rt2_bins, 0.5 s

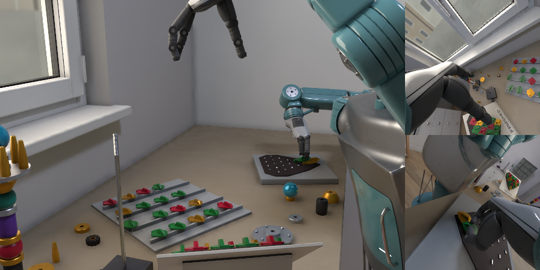R 212 -419 36, -13 8 -99, 15 99 6, 2, tips 18 33 106, 19 55 108, 7 45 63. L 561 87 416, 0 0 -100, -100 0 0, 96, tips 15 12 123, 21 -106 124, 4 -106 125. Base. Camera 618 846 464, -5 -96 -26, -100 6 -1

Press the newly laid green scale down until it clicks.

0 152 136 128 132 113 128 239 128 129 128 128 133 128 127 127 136 128 128 128 128 128 128 0 128 128 128 128 128 128 128 128 128 128 128 128
